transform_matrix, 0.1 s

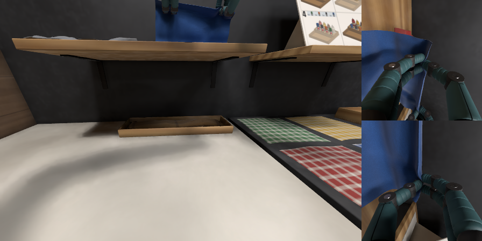R 646 -173 428, 96 3 -29, 29 0 96, 0, tips 0 -8 145, 12 6 147, -12 5 146. L 644 -15 427, 96 2 -29, 29 1 96, 0, tips 0 7 145, 12 -3 147, -12 -4 147. Base. Head -5 22. Camera 201 -8 250, 92 -8 -38, -9 -100 0
right matrix: -0.026 0.289 0.957 0.646 1.000 0.001 0.027 -0.173 0.007 0.957 -0.289 0.428; gripper: 0.000; thumb: 0.000 -0.008 0.145; index: 0.012 0.006 0.147; middle: -0.012 0.005 0.146
left matrix: -0.021 0.289 0.957 0.644 1.000 0.008 0.019 -0.015 -0.002 0.957 -0.289 0.427; gripper: 0.000; thumb: 0.000 0.007 0.145; index: 0.012 -0.003 0.147; middle: -0.012 -0.004 0.147
base: 0.000 0.000 0.000
head: -0.088 0.386

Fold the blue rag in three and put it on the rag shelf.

right matrix: -0.017 0.331 0.944 0.640 1.000 0.003 0.017 -0.177 0.003 0.944 -0.331 0.419; thumb: 0.000 0.015 0.131; index: 0.012 -0.014 0.136; middle: -0.012 -0.014 0.136
left matrix: -0.021 0.331 0.944 0.639 1.000 0.005 0.020 -0.012 0.002 0.944 -0.331 0.420; thumb: 0.000 -0.016 0.131; index: 0.012 0.018 0.135; middle: -0.012 0.016 0.136
